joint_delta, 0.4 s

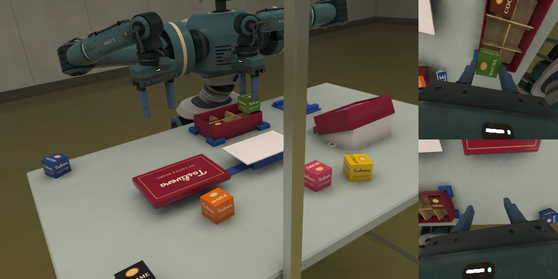R joints -19 95 41 117 105 -107 21, 330 -401 156, 0 0 -100, 19 -98 0, 66. L joints 105 0 -87 103 105 -89 14, 297 -87 115, 0 0 -100, -100 0 0, 49. Torso joints 316. Base. Camera 1178 -726 469, -80 44 -42, 51 85 -8

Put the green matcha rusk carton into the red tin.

L493496493505491507508499
